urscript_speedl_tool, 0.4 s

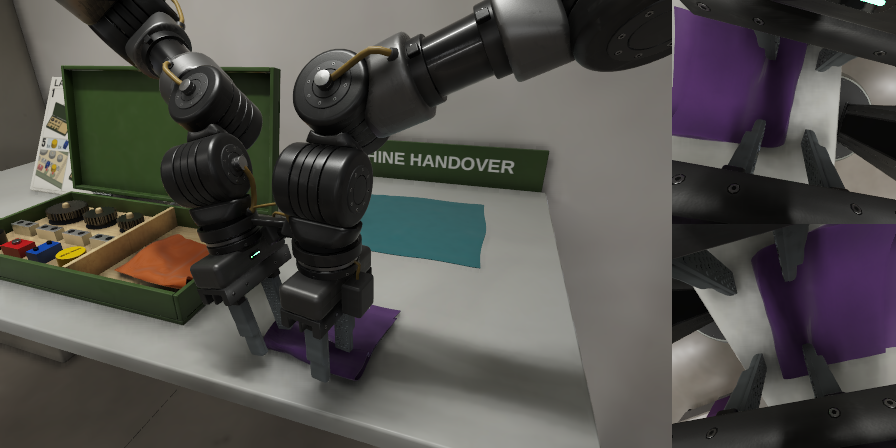R -11 340 375, 1 100 2, 50 -2 86, 42. L -88 339 415, 26 96 -12, -51 3 -86, 42. Base. Camera 367, -1 42 91, 100 2 0

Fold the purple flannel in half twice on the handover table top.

speedl(in_tool([0.000, 0.000, 0.026, -0.01, 0.01, 0.00]), a=5) # right
rq_move(156) # right
speedl(in_tool([-0.007, -0.001, 0.023, 0.00, 0.00, 0.00]), a=5) # left
rq_move(157) # left
set_base([0.000, 0.000, 0.000])
